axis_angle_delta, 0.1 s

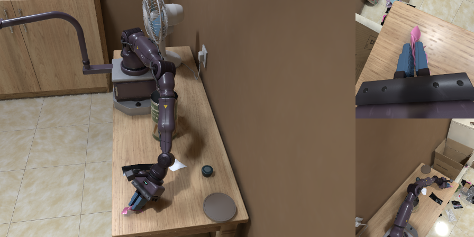R 591 -38 23, 41 -62 -67, -83 -56 0, 7. Camera 1195 1 941, -74 12 -67, 14 99 2

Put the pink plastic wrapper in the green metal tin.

position: -0.1 0.0 -0.2; rotation: 0.03 0.95 0.30 0.1; gripper: 0.8
